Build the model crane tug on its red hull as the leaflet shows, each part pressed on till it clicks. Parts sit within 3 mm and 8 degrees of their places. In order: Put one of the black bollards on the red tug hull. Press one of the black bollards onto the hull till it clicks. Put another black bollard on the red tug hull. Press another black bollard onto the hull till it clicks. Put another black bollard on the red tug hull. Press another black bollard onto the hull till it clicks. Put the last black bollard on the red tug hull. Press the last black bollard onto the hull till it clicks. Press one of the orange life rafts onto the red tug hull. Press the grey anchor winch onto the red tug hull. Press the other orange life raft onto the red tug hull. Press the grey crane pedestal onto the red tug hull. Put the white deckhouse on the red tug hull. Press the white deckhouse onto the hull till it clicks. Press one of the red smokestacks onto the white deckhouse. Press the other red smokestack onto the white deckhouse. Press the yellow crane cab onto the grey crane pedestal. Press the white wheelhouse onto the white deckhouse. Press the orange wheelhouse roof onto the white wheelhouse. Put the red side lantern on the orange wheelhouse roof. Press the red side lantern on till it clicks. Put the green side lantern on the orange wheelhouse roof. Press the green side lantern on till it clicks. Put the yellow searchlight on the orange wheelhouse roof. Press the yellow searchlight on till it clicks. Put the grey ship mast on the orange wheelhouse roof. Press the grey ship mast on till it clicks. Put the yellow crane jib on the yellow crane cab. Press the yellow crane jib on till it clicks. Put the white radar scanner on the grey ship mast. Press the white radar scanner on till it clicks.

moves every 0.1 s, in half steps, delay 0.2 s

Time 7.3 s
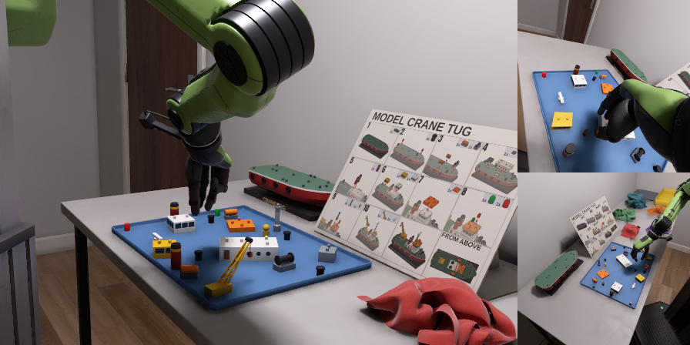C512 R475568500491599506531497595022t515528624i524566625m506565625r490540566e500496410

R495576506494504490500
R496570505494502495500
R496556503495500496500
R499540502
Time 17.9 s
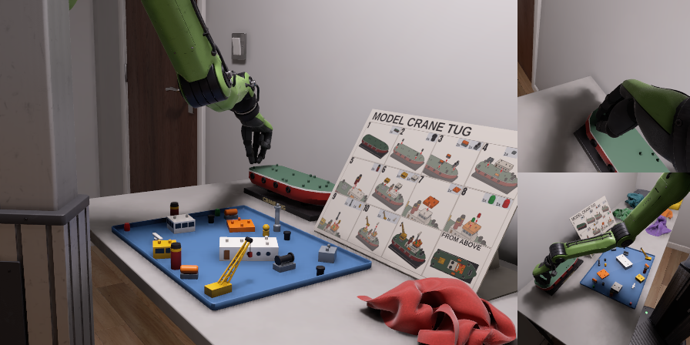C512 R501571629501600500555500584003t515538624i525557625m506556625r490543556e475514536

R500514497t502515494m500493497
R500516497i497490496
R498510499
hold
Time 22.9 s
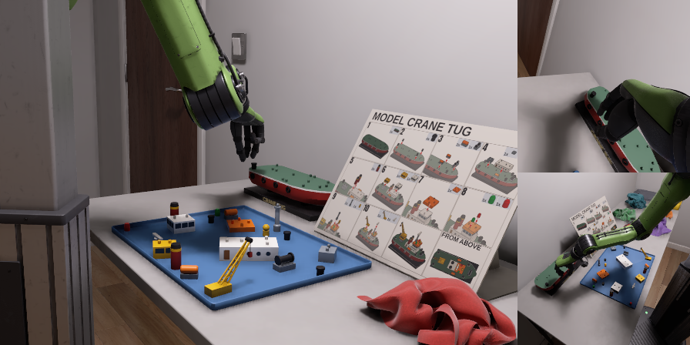C512 R494563601508599507547490588018t515530625i524563625m506563625r490540566e481520505

R453514406496488502500
R456516406495488504500
R458518407494488505500
R460524408492488504500
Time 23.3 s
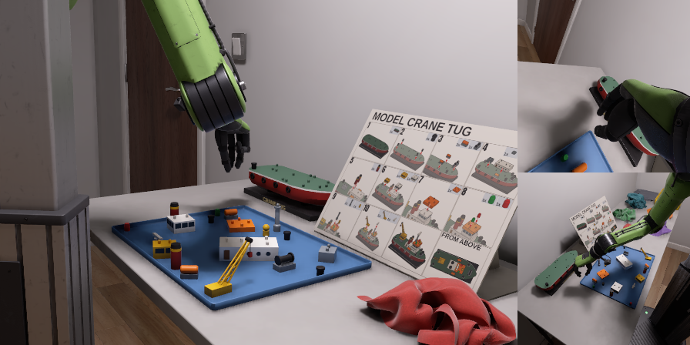C512 R486566581506600506538492592018t515530625i524563625m506563625r490540566e482518484

R463530413492490504500
R470538435494492505500
R479540461497494505500
R490528483
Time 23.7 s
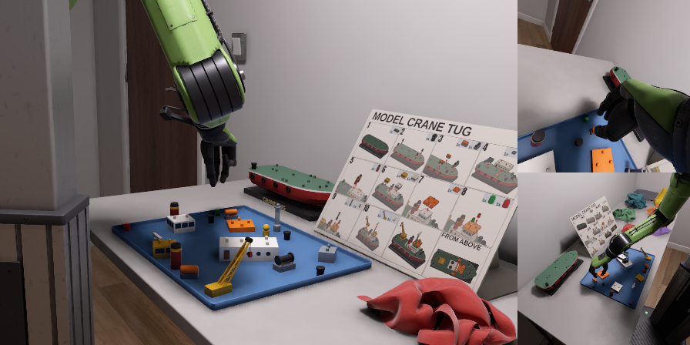C512 R478571563503600502531497595018t515530625i524563625m506563625r490540566e482512468

R496512495
hold
hold
R498528499t500499500i500501500m500501500
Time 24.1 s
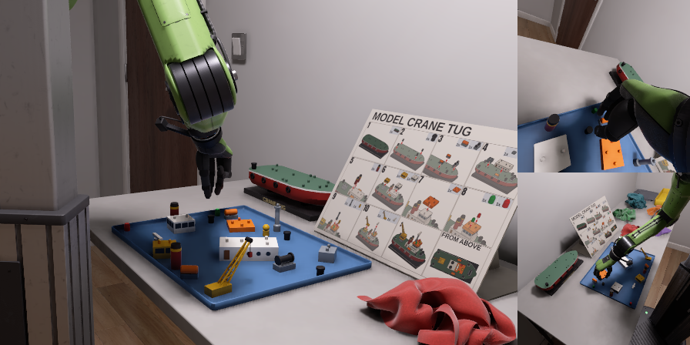C512 R476575559501600501529499596018t515530625i524563625m506563625r490540566e479512464

R498554499499500502500
R498562499
R499552502500498500500
R500540500
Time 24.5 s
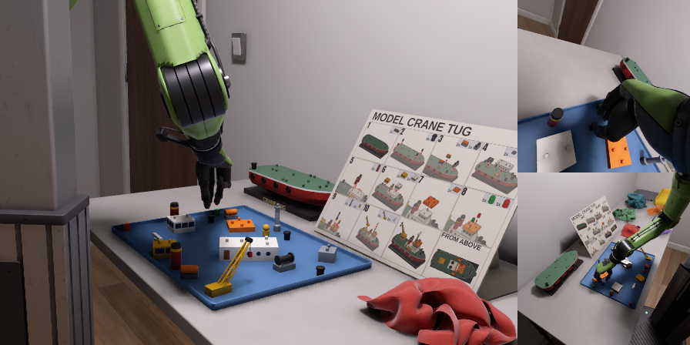C512 R476583559501600500529499596020t515529625i524564625m506564625r490540566e476513464

R500526500500500500500
R500514500
hold
hold
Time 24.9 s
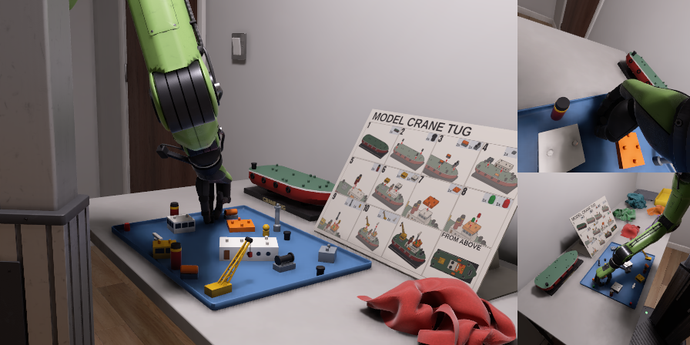C512 R476590559500600500528500596020t515529625i524564625m506564625r490540566e473516466

hold
Rt500506500i500495500m500495500
hold
Ri500494500m500495500
Rt500505500i500494500m500495500
Rt499505500i500494500m500495500
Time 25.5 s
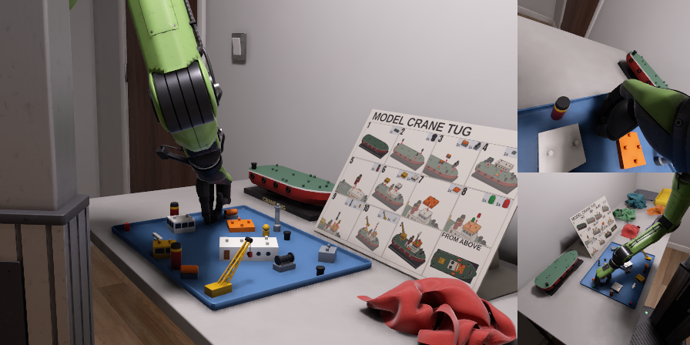C512 R476591559500600500528500596013t515533625i524561626m506561625r490540566e472516466

Rt499500500i499494500m501500500
Rt500503499i499498499m500498499
Rt501508497i499497498m500496498r500500499
Rt502512497m500495498r500500497
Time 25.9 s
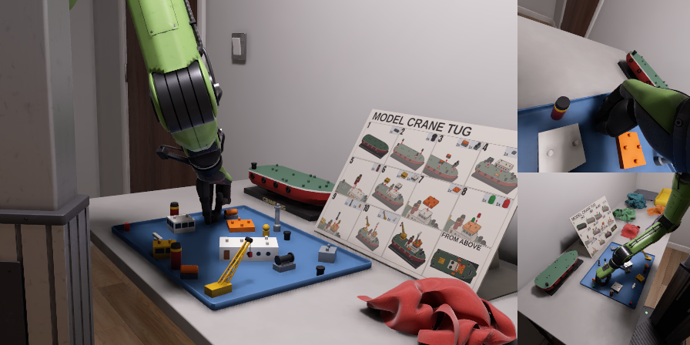C512 R476590559500600500528500596006t515535625i524555626m506558626r490540566e473516466

Rt501509497
R500486503r500500497
R504460505t500507498i499496499r500500497
R511442522502502497500
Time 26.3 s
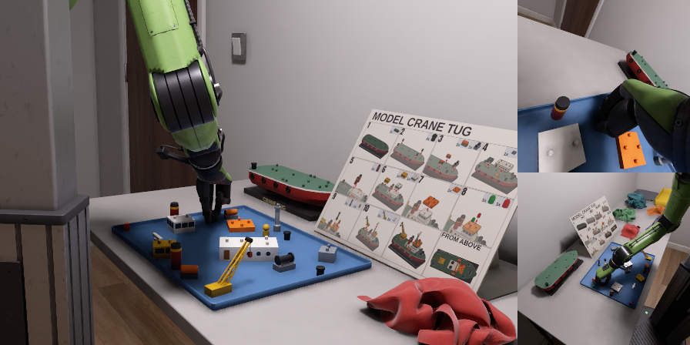C512 R476591559500600500528500596005t516537625i524556625m507558626r490541564e473516466

R524438553503504495500r500500497
R534448580506508495500
R539460594507510493500
R543470599506510495500i499498499r500501499
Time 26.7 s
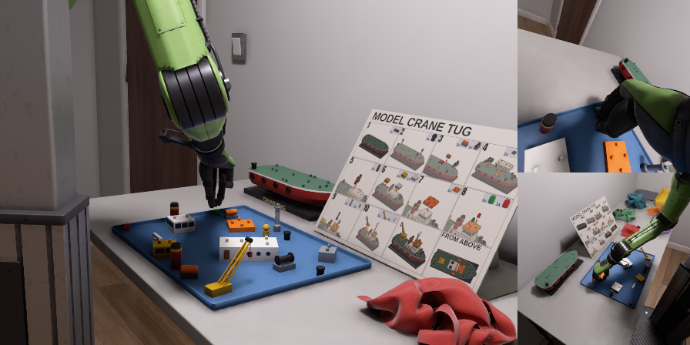C512 R479580564502600502530497595005t516536625i524555625m507558626r490541561e477515469

R546474601506510495500
R549476601506512495500
R553476598505512496500i499497499m499495498r500501499
R556478598502514497500t500509497i499496499r500501498
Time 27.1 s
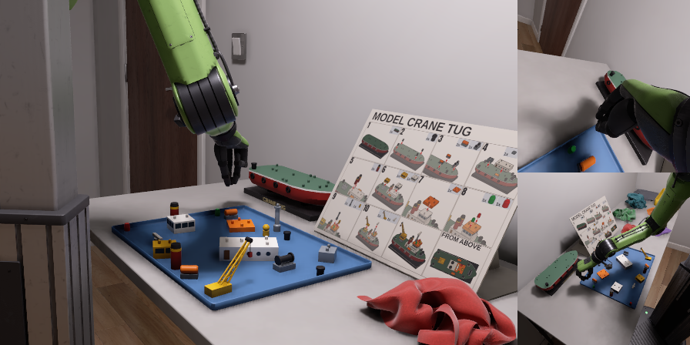C512 R487574585507600506536492593005t516537625i524555625m507558626r490541559e480519485

R559478597501516498500t500510497m499494498
R559478597500516500500
R559480597497516500500r500501499
R557482596496516502500
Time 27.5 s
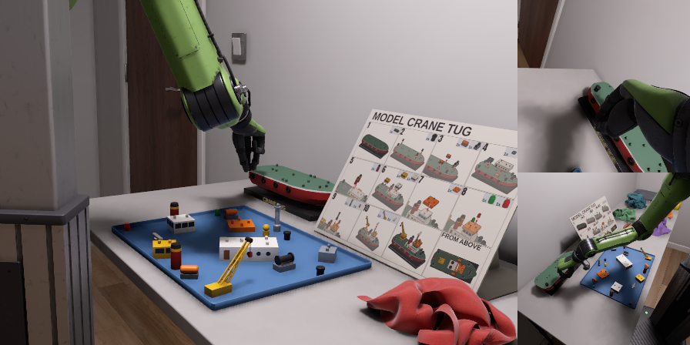C512 R498569605509599507545489588004t516537624i524555626m506557626r490542557e480520506

R553482591494516505500
R547488582493516507500
R541494570494514508500
R530506555495508507500
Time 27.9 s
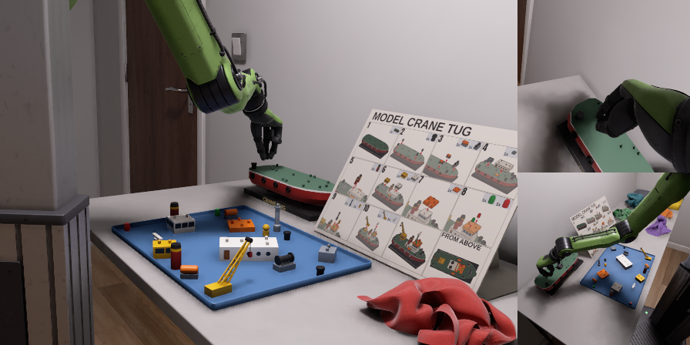C512 R509566625507600503556493583004t516537624i524555626m506557626r490543556e480514530

R522516542499502504500
R513518526500500503500
R506510509502500501500
Rt500507498
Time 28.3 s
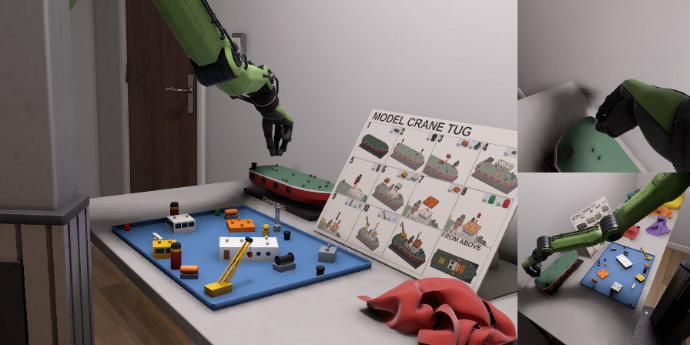C512 R515567638502600499561500579004t516537624i524555626m506557626r490543556e479503550

Rt499506498i500497499m500496498
Rr500499501
R500500500
R500502500t500508497i499497499m500495497
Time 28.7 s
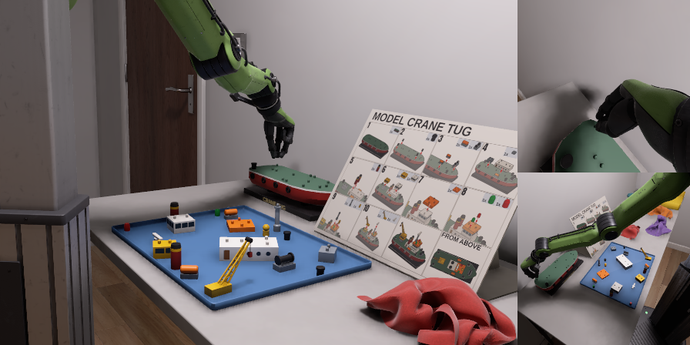C512 R516568639501600500561499579004t515537625i524555626m506557626r490543556e479501552

R500514500t501512496i498496498m500493496
R500526500500500503500i498495498
R500528500r500501499
R500520500
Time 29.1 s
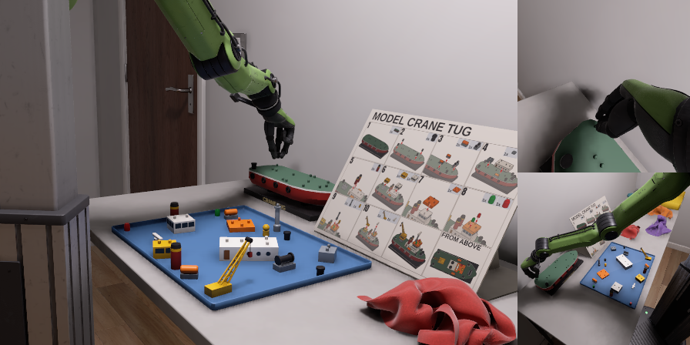C512 R516569639501600500561499579004t515537624i524555625m506557625r490542557e479501552

hold
hold
R500500500
hold
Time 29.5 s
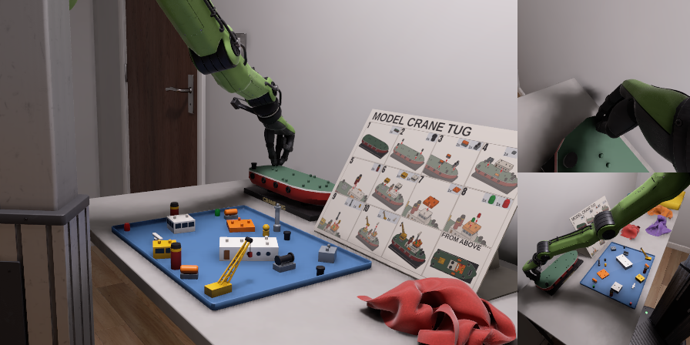C512 R516574639500600500561500579004t515537624i523554625m506557625r490543556e478499555

hold
Rt500509497i500497499m500495498
Rt500503499i500499499m500498499
Rt500499500i500501500m500501500
